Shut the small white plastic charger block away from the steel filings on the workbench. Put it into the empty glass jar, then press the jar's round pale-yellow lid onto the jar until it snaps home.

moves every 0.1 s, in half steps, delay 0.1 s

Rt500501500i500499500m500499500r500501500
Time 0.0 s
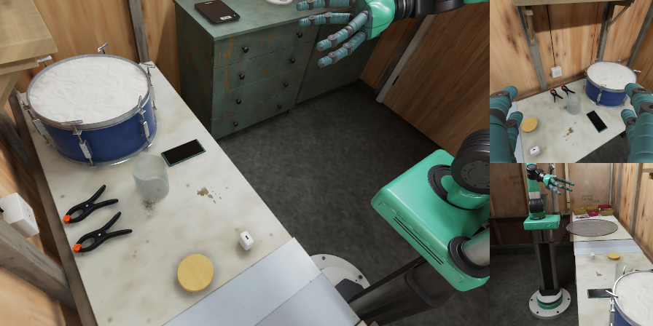C552 R543570389409539488486498599126t518426647i518574647m482574647r482426647e652514351

R498510494498502496500t500512500i500488500m500488500r500512500
R496526488494506490500
R492546478490512484500t500510499i500489499m500489499r500510499
R490562470486516478500t500507499i500490499m500490499r500510499
R489570464486518474500t500506500i500489500m500489500r500511500
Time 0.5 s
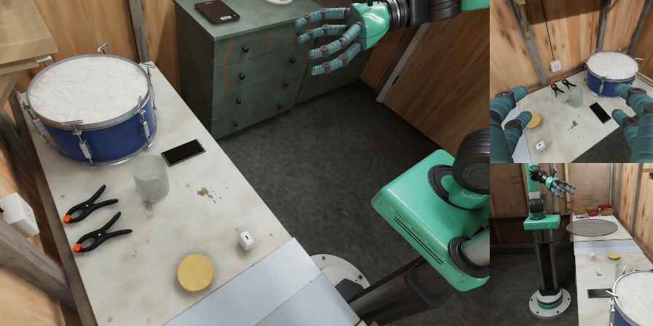C552 R542577386412546491492505600105t518439647i518560647m482560647r482440647e651514351

R487572464488520472500t500505500i500488500m500488500r500512500
R487574462490522472500t500506500i500488500m500488500r500512500
R485576462492522472500t500507500i500488500m500488500r500512500
R485582460494524474500t500508500i500488500m500488500r500512500
R485590456496528476500t500509500i500488500m500488500r500512500
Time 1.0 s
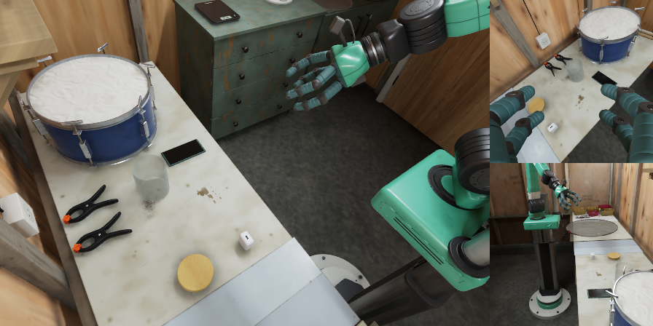C552 R539597376425566502514514598077t518449646i518542647m482542647r482457647e646514353

R485592454500530480500t500509500i500495500m500495500r500505500
R485586456504528484500t500509500i500495500m500495500r500505500
R485586458504528490500t500512500
R485592456504528494500t500509499i500485497m500485497r500515497
R485596452502526498500t500502500i500499500m500499500r500502500
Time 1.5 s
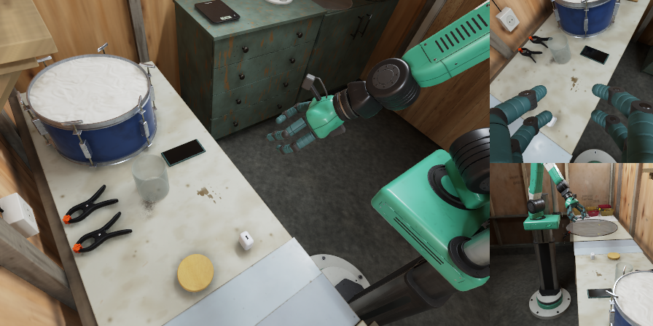C552 R535622365438576521542509591052t518465647i518533647m482533647r482467647e627517352

R485598452502526500500t500501500
R483598454502524502500
R483598452502524500500t500502500
R485598452502524500500i500501500m500501500
R485598452502524500500r500499500
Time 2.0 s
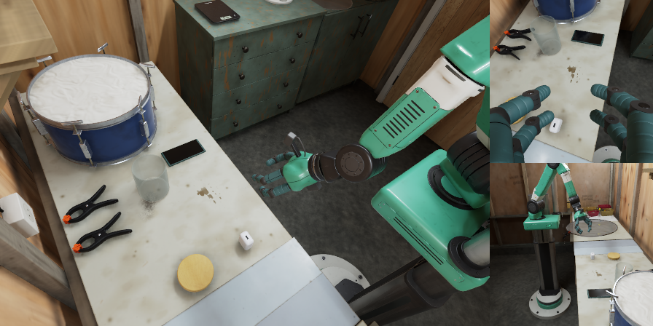C552 R531648353446576536561507579048t518468646i518532647m482532647r482469647e599530339

R485598454504522500500
R483600452506522500500
R483598452508522500500
R485594454510522500500
R487584458510518500500
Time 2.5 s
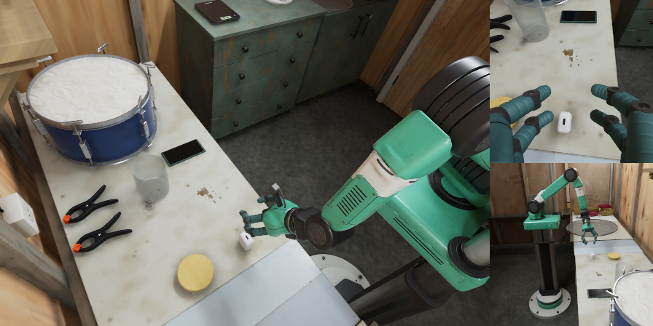C552 R527675341455573551577503564048t518468646i518532647m482532647r482468647e579554320

R492564468508514502500
R494542480504508502500
hold
R500504498500500500500
hold
